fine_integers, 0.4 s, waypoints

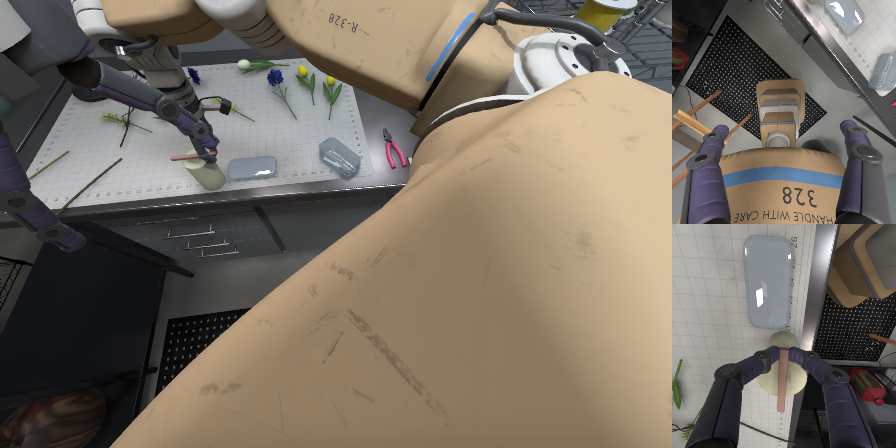R 541 -181 105, 5 5 -100, -72 70 0, 5, tips 0 -11 146, 0 11 146. L 281 -41 355, 0 0 -100, 0 -100 0, 126, tips 0 75 146, 0 -74 147. Camera 56 -50 532, 26 -35 -90, -79 -61 0
54090,-18096,10539,-11960,28362,379,531,0,-1108,14579,0,1083,14621,28130,-4121,35512,-31402,22,26,12610,0,7457,14601,0,-7407,14654

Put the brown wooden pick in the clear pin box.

54055,-18063,11843,-11961,28361,382,0,0,114,14046,0,-805,13713,28131,-4129,35515,-31412,18,10,12610,0,7458,14601,0,-7407,14654
